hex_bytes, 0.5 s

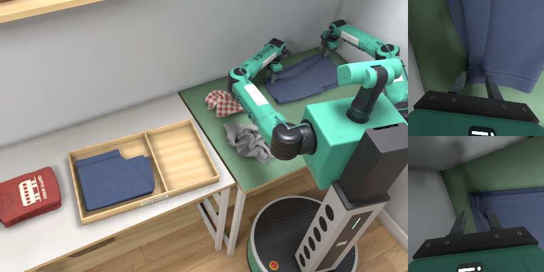R 736 1336 1792, -5 96 28, 38 27 -88, 47. L 395 1342 1547, 1 100 0, 35 0 -94, 47. Base. Camera 2166, 2 76 64, 100 -3 0

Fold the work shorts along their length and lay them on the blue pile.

7EE73C4FA7C67EB8038678327FB5577F97F97FF80D800800800
